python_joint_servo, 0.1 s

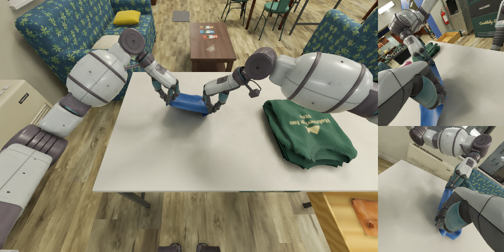R joints 89 54 -74 113 87 -55 -19, 628 -102 937, 0 2 -100, 29 96 2, 0, tips 21 48 154, 31 62 155, 6 61 155. L joints 72 33 -42 94 90 -92 -60, 677 92 940, -1 -3 -100, 28 96 -3, 0, tips 19 -46 153, 30 -59 154, 6 -61 154. Torso joints 475. Base. Head 0 55. Camera 191 0 1425, 57 0 -82, 0 -100 0
right.servo_j([1.546, 0.936, -1.299, 1.976, 1.515, -0.958, -0.338])
right.gripper.move(0.000)
right.move_thumb(0.021, 0.048, 0.154)
right.move_index(0.031, 0.062, 0.155)
right.move_middle(0.006, 0.061, 0.155)
left.servo_j([1.255, 0.572, -0.735, 1.640, 1.570, -1.613, -1.039])
left.gripper.move(0.000)
left.move_thumb(0.019, -0.046, 0.153)
left.move_index(0.030, -0.059, 0.154)
left.move_middle(0.006, -0.061, 0.154)
torso.move(0.475)
base.move(0.000, 0.000, 0.000)
head.move(-0.001, 0.961)

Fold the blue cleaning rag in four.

right.servo_j([1.584, 0.931, -1.264, 1.972, 1.597, -1.024, -0.401])
right.move_thumb(0.023, 0.069, 0.147)
right.move_index(0.029, 0.049, 0.149)
right.move_middle(0.007, 0.055, 0.151)
left.servo_j([1.277, 0.588, -0.707, 1.696, 1.576, -1.614, -0.926])
left.gripper.move(0.001)
left.move_thumb(0.023, -0.063, 0.147)
left.move_index(0.029, -0.049, 0.150)
left.move_middle(0.007, -0.057, 0.152)
head.move(-0.001, 0.959)
